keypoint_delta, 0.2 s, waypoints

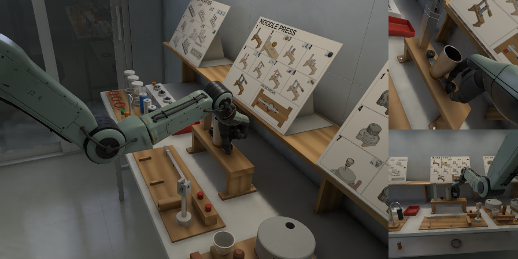R 134 603 979, 0 100 0, 61 0 79, 12, tips 6 34 149, 34 77 150, 8 53 84, -14 50 75. Camera 746, 1 49 87, 100 -2 0

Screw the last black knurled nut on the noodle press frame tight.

R500500500507499509493499491t498510500i503491499m500500500r500500499
